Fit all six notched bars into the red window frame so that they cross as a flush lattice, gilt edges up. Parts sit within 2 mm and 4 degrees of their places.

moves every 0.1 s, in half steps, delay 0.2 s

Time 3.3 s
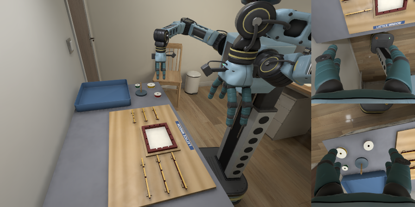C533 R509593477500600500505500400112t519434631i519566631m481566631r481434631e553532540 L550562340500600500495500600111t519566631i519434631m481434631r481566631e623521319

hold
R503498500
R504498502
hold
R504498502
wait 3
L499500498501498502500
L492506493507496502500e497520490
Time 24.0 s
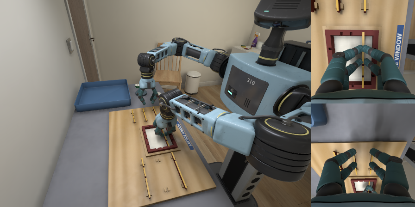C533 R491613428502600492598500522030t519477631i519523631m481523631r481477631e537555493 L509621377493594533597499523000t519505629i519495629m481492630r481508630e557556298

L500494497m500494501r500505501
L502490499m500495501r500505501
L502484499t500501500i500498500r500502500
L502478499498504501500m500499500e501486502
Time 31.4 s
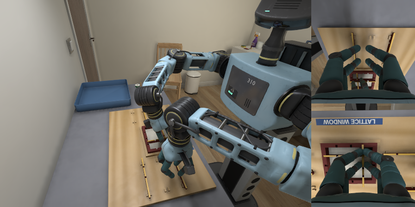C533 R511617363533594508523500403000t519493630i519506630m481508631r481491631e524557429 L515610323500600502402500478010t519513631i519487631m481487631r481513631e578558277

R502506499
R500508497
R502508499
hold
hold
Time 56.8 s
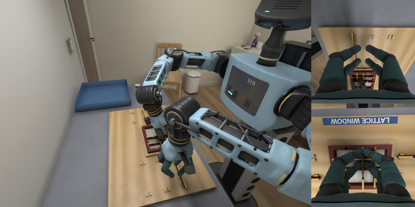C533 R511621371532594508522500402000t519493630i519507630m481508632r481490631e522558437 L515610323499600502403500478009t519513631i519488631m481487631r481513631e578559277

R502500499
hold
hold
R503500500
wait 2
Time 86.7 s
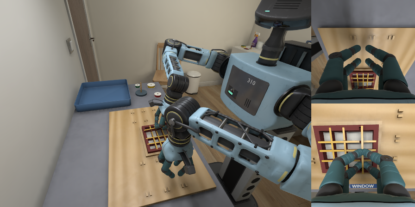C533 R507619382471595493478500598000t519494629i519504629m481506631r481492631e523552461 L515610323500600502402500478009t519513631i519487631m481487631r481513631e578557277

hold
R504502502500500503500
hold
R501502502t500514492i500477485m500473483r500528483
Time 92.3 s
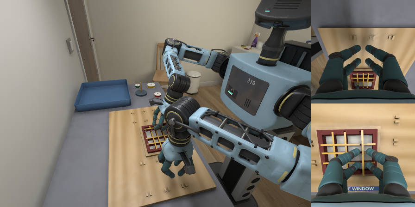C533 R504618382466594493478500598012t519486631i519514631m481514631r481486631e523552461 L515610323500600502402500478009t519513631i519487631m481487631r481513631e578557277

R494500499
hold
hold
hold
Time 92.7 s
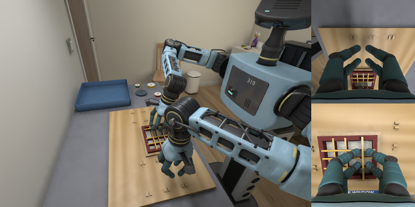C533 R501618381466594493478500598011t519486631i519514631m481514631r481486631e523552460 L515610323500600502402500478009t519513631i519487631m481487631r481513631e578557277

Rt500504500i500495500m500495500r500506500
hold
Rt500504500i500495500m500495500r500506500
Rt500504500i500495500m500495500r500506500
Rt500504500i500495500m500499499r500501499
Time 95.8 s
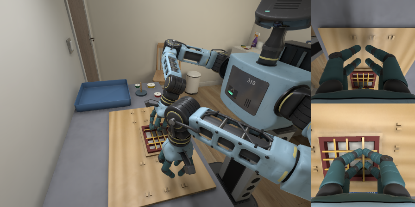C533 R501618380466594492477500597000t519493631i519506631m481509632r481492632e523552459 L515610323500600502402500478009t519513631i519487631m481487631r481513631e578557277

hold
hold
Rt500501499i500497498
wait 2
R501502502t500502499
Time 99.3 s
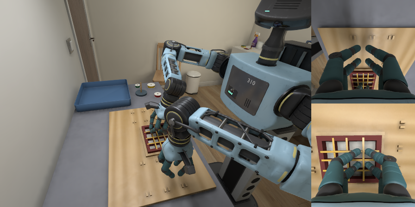C533 R501620379466594492477500597009t519487631i519512631m481513631r481487631e523553459 L515610323500600502402500478009t519513631i519487631m481487631r481513631e578557277

R501466502
R501474502
hold
hold
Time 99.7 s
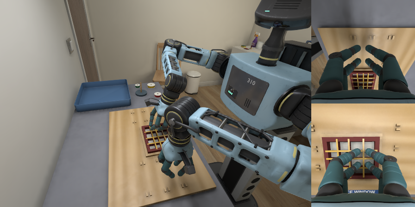C533 R501615379466594492477500597010t519487631i519513631m481513631r481487631e523551459 L515610323500600502402500478009t519513631i519487631m481487631r481513631e578557277

hold
hold
R498496514500514497500t500488500i500512500m500512500r500489500
R492494533500530493500t500482500i500518500m500518500r500483500
R482492563501558484500e505494524
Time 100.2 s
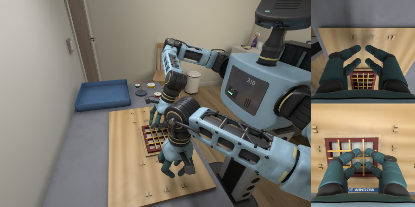C533 R501614379466594492477500597010t519487631i519513631m481513631r481487631e523551459 L515610323500600502402500478009t519513631i519487631m481487631r481513631e578557277

R473492592499582476500e509496538
R470492617496604471500t500498500
R469494633491618467500
R470498641486624468500
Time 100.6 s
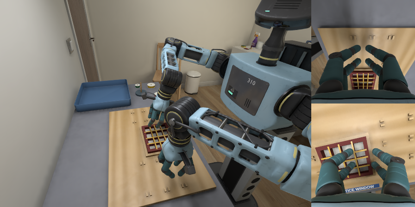C533 R498613390474597502511501599044t519469631i519530631m481530631r481471631e524550465 L515610322500600502402500478009t519513631i519487631m481487631r481513631e578557277

R473500642480626470500
R477500637477622475500
R481500626477614479500
R488500601479592485500
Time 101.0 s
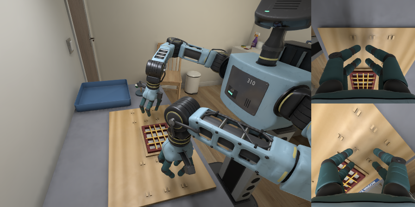C533 R494613409492600505565502576045t519470631i519531631m481531631r481470631e528553477 L515610323500600502402500478009t519513631i519487631m481487631r481513631e578557277

R494500572486566491500
R498498541491538494500
hold
hold
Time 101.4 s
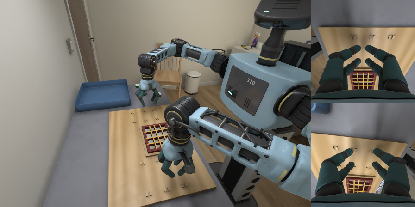C533 R491613427502600492596500527045t519470631i519531631m481531631r481470631e537557493 L515610323500600502402500478009t519513631i519487631m481487631r481513631e578557277

R501500502500502500500
hold
hold
hold
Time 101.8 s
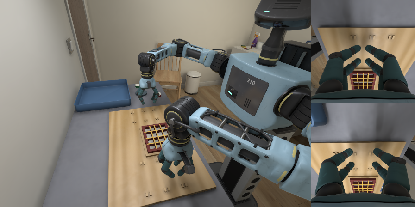C533 R491613429502600491597500523045t519470631i519531631m481531631r481470631e538557494 L515610323500600502402500478009t519513631i519487631m481487631r481513631e578557277

R502498499
hold
hold
hold
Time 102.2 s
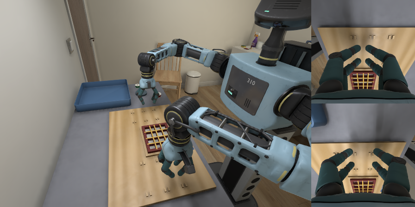C533 R491613429502600491597500522045t519470631i519531631m481531631r481470631e538557494 L515610323500600501402500478009t519513631i519487631m481487631r481513631e578557277

hold
hold
hold
hold
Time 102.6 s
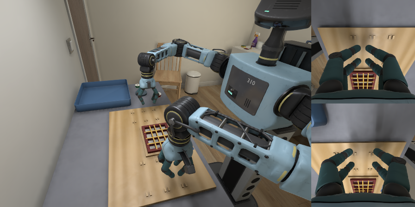C533 R491613429502600491597500522045t519470631i519531631m481531631r481470631e538557494 L515610323500600501402500478009t519513631i519487631m481487631r481513631e578557277

done
